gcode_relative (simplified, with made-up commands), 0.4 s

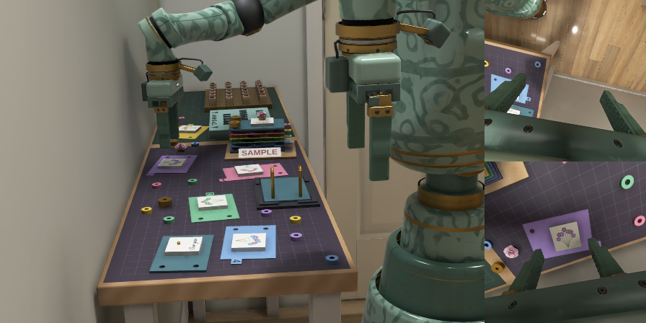R 535 -149 61, 0 0 -100, 29 96 0, 66. L 332 436 177, -1 -2 -100, 12 99 -2, 110. Base. Camera 589 1147 406, -15 -94 -30, -98 17 -5

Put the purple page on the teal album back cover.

T1 G91 G1 X-0.5 Y1.8 Z-33.3
